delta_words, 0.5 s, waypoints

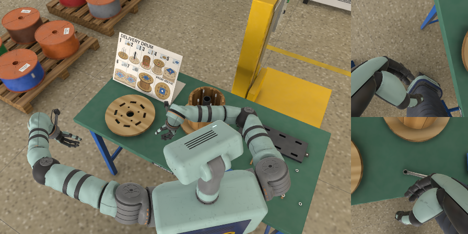R -88 1095 667, -79 61 -5, 61 79 9, 31, tips 13 18 104, 18 61 105, 4 61 105. L -467 1103 641, 87 50 1, 50 -87 0, 30, tips 13 -18 104, 18 -61 105, 3 -61 105. Base. Camera 1289, -1 82 57, 100 1 0

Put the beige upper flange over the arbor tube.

R left 24 down 5 near 22 tipnear 3 cw 5 tipleft 7 close 1t500500500i500499500 L right 0 tipaway 0 close 1t500500500i500500500m500499500 B500501500
